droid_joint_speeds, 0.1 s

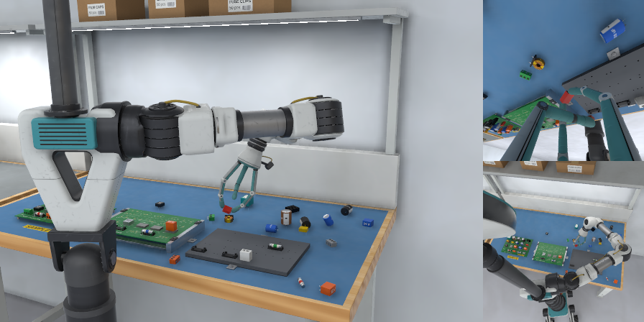R joints 98 73 -112 94 -62 78 9, 435 -301 85, -18 42 -89, -98 -12 15, 49, tips 0 53 154, 17 8 201, -18 8 202. Torso joints 373. Base. Camera -1000 -470 599, 97 8 -25, 8 -100 -2

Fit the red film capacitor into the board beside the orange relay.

[-0.07, -0.35, 0.00, -0.10, 0.03, 0.18, -1.10, 0.80, 0.000, 0.000, 0.000, 0.000, 0.000, 0.000, 0.000, 0.000, 0.000, 0.012, 0.000, 0.000, 0.00]
